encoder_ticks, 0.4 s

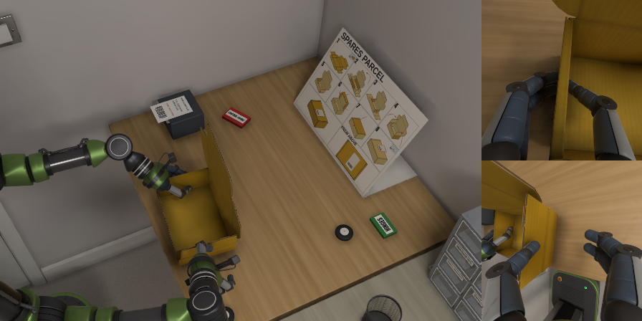R joints 21 10 90 73 -99 70, 583 -215 873, 43 46 -78, 13 -88 -45, 68, tips 0 -43 146, 12 43 146, -12 42 147. L joints -5 1 88 50 -56 57, 621 104 783, 70 -5 -71, -7 -100 0, 4, tips 0 10 143, 12 -11 145, -12 -12 145. Torso joints 616. Base. Camera 354 -854 2121, 26 57 -78, 91 -42 0
2286,2161,3069,2881,926,2847,68,0,-43,146,12,43,146,-12,42,147,1990,2065,3047,2616,1412,2702,4,0,10,143,12,-11,145,-12,-12,145,616,0,0,2048

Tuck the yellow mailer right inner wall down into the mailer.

2231,2187,2956,2989,946,2804,69,0,-43,146,12,43,146,-12,42,147,1990,2065,3035,2626,1421,2687,0,0,1,139,12,-4,142,-12,-4,142,615,0,0,2048
